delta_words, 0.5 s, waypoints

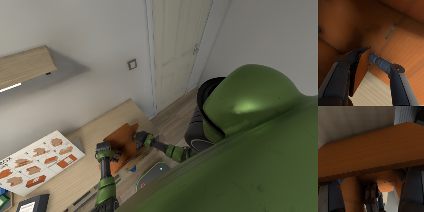R -206 951 254, -24 95 -20, 55 -3 -83, 67, tips 0 -41 145, 12 44 145, -12 41 146. L -340 955 165, 23 94 24, -42 32 -85, 0, tips 0 2 142, 12 -12 147, -12 -14 147. Base. Camera 1772, 0 82 57, 100 0 0

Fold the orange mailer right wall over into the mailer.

R right 2 down 12 near 1 tipright 1 open 1t500498500i500496503 L left 3 up 9 near 6 tipaway 2 tipleft 2t500502500i500498500m500498500 B500500500
